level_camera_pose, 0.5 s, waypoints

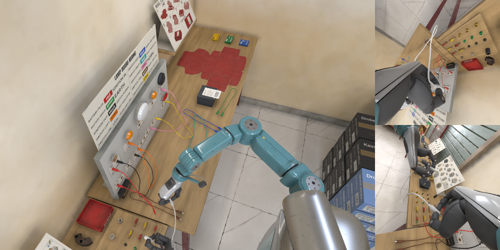R -67 1039 467, 0 100 0, -84 0 -54, 0, tips 20 36 105, 19 56 107, 7 45 63. L -142 1023 318, -88 0 48, -34 -71 -62, 1, tips 17 -35 106, 18 -56 109, 6 -45 63. Base. Camera 1329, 0 77 64, 100 0 0
R483760367500600500416500446000t500500500i500500500m500500500 L465756330412500548466429438001t500500500i500500500m500500500 B500500500

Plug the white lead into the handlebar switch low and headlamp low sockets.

Rt501512494i503486491 L464756330412500548466429438000t502483491i505520485 B516440500
